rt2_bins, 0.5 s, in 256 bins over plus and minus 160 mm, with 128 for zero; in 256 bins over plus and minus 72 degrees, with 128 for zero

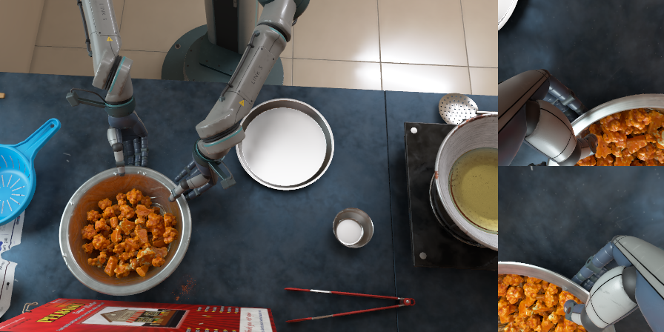R 753 128 72, 84 46 -30, -26 -15 -95, 21, tips 15 27 122, 21 61 122, 4 65 123, -12 63 119, -28 65 108. L 762 270 77, 72 -51 -47, 38 -27 88, 23, tips 15 -27 122, 21 -65 123, 4 -66 123, -12 -61 120, -27 -65 108. Camera 973 505 1101, -31 -11 -94, -39 92 2

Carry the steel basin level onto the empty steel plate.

0 130 130 129 128 128 128 238 128 134 128 127 128 128 128 123 128 128 122 128 128 122 127 130 126 129 128 128 128 228 128 122 128 128 127 128 128 133 128 128 130 127 128 134 128
